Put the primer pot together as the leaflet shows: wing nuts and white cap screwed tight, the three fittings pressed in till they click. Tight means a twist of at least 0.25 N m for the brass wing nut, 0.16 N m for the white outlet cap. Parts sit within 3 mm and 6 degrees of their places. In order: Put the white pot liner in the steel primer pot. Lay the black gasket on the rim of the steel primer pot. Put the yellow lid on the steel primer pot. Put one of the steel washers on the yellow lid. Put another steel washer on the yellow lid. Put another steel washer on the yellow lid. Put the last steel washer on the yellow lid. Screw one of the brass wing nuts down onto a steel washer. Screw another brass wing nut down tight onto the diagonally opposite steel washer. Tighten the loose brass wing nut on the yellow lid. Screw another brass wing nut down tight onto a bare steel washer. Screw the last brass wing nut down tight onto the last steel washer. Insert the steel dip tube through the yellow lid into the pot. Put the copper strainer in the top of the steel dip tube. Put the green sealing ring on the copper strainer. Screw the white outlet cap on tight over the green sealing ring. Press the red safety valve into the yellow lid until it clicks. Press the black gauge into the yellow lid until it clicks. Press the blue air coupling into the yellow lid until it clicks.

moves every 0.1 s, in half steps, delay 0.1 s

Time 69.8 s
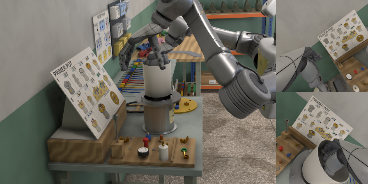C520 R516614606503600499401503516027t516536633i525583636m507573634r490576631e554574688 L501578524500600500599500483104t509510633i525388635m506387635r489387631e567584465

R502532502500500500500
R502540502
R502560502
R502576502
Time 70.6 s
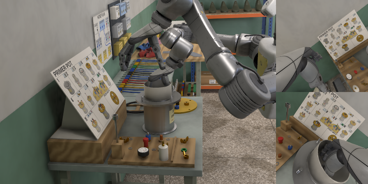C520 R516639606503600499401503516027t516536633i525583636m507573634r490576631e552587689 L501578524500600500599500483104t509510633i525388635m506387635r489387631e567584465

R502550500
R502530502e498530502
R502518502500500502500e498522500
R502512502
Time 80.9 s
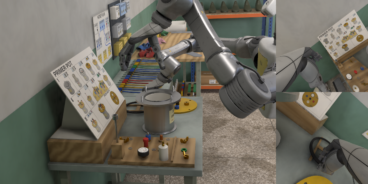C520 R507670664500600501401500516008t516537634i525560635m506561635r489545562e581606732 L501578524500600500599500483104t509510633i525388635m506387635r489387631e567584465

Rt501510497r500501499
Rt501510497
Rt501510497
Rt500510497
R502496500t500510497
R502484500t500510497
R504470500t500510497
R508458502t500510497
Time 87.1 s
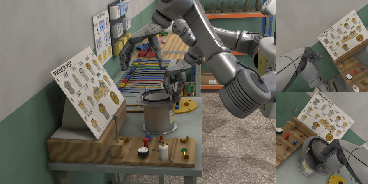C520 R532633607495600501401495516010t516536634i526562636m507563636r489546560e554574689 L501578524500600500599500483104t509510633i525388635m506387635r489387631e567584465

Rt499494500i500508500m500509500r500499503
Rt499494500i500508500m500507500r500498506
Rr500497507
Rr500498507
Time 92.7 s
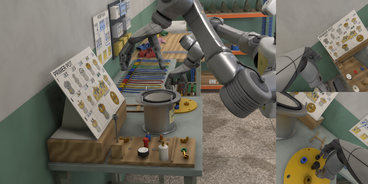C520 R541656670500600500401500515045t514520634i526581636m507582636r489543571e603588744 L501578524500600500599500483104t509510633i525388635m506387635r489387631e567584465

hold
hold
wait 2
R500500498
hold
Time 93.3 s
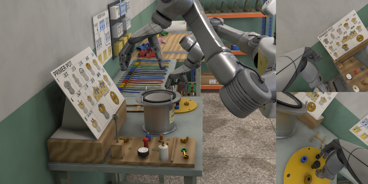C520 R541656670500600500401500515045t514520634i526581636m507582636r489543571e603589744 L501578524500600500599500483104t509510633i525388635m506387635r489387631e567584465

hold
R502498500
hold
R502500500
R502506500498502500500
R504514500
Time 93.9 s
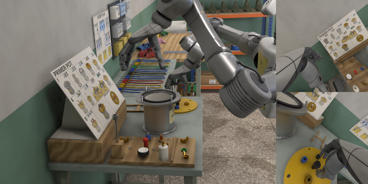C520 R541656670500600500401500515045t514520634i526581636m507582636r489543571e602589744 L501578524500600500599500483104t509510633i525388635m506387635r489387631e567584465

R504522500
R502524498
R502520498
R502512500
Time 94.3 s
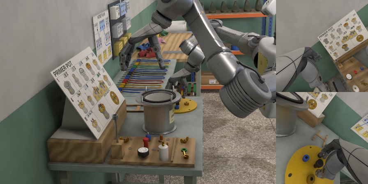C520 R541661669500600500401500516045t514520634i526581636m507582636r489543571e601591744 L501578524500600500599500483104t509510633i525388635m506387635r489387631e567584465

R502504502
R502500500
hold
Rt500502500i500497500m500497500
Rt501506500i500494500m500494500
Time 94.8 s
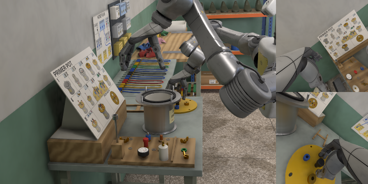C520 R541663669500600500401500516045t514520634i526581636m507582636r489543571e601593744 L501578524500600500599500483104t509510633i525388635m506387635r489387631e567584465

Ri500494500
Rt501505500i500494500m500494500
Rt501504500i500494500m500494500
Rt501504500i500494500m500494500
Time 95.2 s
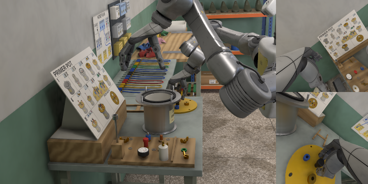C520 R541663669500600500401500516033t514526634i526575636m507575636r489543571e601592744 L501578524500600500599500483104t509510633i525388635m506387635r489387631e567584465

Rt501504500i500494500m500494500
Rt501505500i500494500m500494500
Rt501504500i500493499m500494499
Rt500506499i499495499m500496498
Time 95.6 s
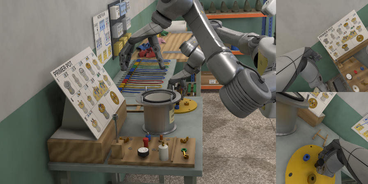C520 R541663669500600500401500516023t515530634i526568636m507569636r489543571e601592744 L501578524500600500599500483104t509510633i525388635m506387635r489387631e567584465

Rt502519494i498490496m500490495r500501497
Rt503531488i497485494m499485493r500500497
Rt504534486i497482493m499483492r500500497
Rt504534486i496481493m499482492r500500497
R502498500t504534486r500500497
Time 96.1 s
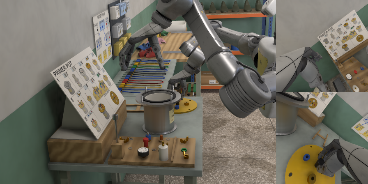C520 R541663669500600500401500516018t516532634i527567636m506567635r489543568e601593744 L501578524500600500599500483104t509510633i525388635m506387635r489387631e567584465

Rt504534486r500500497
Rt504534486r500501497
R502496500t504534486r500501497
R502484500t504534486r500501497
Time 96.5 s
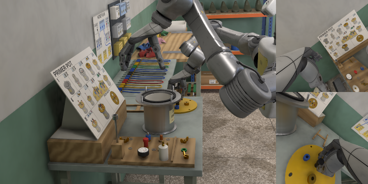C520 R541663669500600500401500516018t516532634i526567636m507567636r489544565e601592744 L501578524500600500599500483104t509510633i525388635m506387635r489387631e567584465

R502470500t503534486r500501497
R498456502t503534486
R494444502t503534486r500501499
R486440501t503534486r500501499
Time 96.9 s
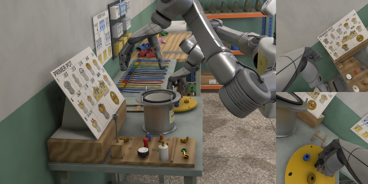C520 R541658670500600500401500516018t516532634i526567636m507567636r489545561e602590744 L501578524500600500599500483104t509510633i525388635m506387635r489387631e567584465

R478440503t503534486
R468438506t503534486
R462434506t503534486e492474492
R466436502t503534486e490476491
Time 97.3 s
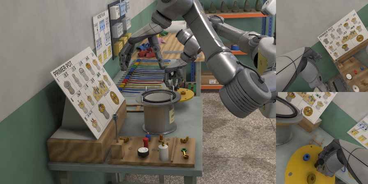C520 R536646670500600500401500516018t516532634i526567636m507567636r489546560e602585743 L501578524500600500599500483104t509510633i525388635m506387635r489387631e567584465

R472442498t503534486e487482489
R476446493t503534486e483486489
R481446489t503534486e481484487
R483446483t503534486e477484485
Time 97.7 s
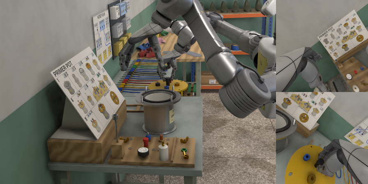C520 R529635670500600500401500516018t516532634i526567636m507567636r489546560e600581741 L501578524500600500599500483104t509510633i525388635m506387635r489387631e567584465

R485446479t503534486e477478483
R487444473t503534486
R492444470500498502500t503534486
R494448466t503534486
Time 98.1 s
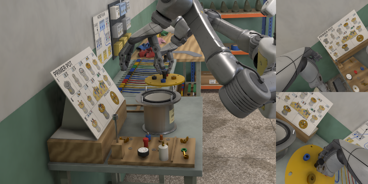C520 R525624666500600500401500516018t516532634i526567636m507567636r489546560e595576737 L501578524500600500599500483104t509510633i525388635m506387635r489387631e567584465

R496454464t503534486
R494460462t503534486
R494464460t503534486
R494468454t502534486
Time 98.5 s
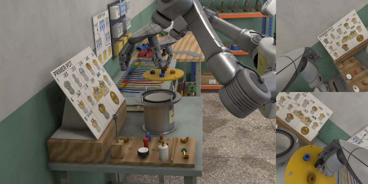C520 R523616658500600499401500515018t516532634i526567636m507567636r489546560e589572732 L501578524500600500599500483104t509510633i525388635m506387635r489387631e567584465

R493472450t502534486
R491476443t502534486
R491480439t502534486
R492484433t502534486
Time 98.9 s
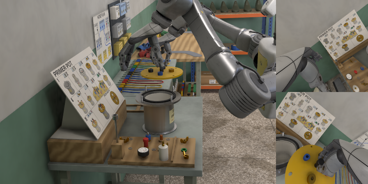C520 R521611647500600500401500515018t516532634i526567636m507567636r489546560e580569724 L501578524500600500599500483104t509510633i525388635m506387635r489387631e567584465

R490488429t502534486
R488492419t502534486
R487496409t502534486
R487500411t502534486
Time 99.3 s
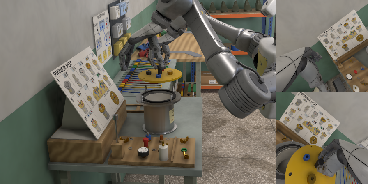C520 R518609632500600500401500515018t516532634i526567636m507567636r489546560e570566711 L501578524500600500599500483104t509510633i525388635m506387635r489387631e567584465

R488504419t502534486
R491506437t502534486
R494508454t502534486
R498512472t502534486
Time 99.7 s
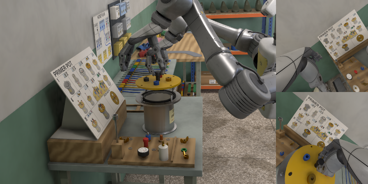C520 R515611614500600500401500515018t516532634i526567636m507567636r489546560e560565695 L501578523500600500599500483104t509510633i525388635m506387635r489387631e567584465

R499512482t502534486
R500506492t502534486
R504498498498498500500t502534486
Rt502534486
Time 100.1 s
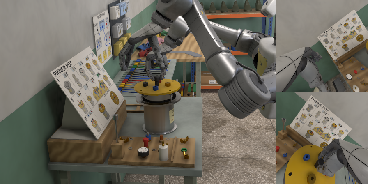C520 R514615609500600500401500515018t516532634i526567636m507567636r489546560e558567691 L501578524500600500599500483104t509510633i525388635m506387635r489387631e567584465

Rt502534486
Rt502534486
R502494502t501534486
R502494504t501534486
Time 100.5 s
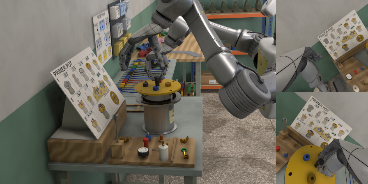C520 R514615609500600499401500514018t516532634i526567636m507567636r489546560e558567691 L501578524500600500599500483104t509510633i525388635m506387635r489387631e567584465

Rt501534486
Rt501534486
Rt501534486
Rt501534486
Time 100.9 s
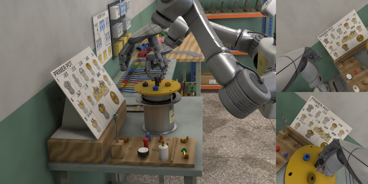C520 R514615609500600499401500514018t516532634i526567636m507567636r489546560e558567692 L501578524500600500599500483104t509510633i525388635m506387635r489387631e567584465

Rt501534486i497482493
R504494502t501534485
R504498500502498500500t501534485
R506502500t501534485
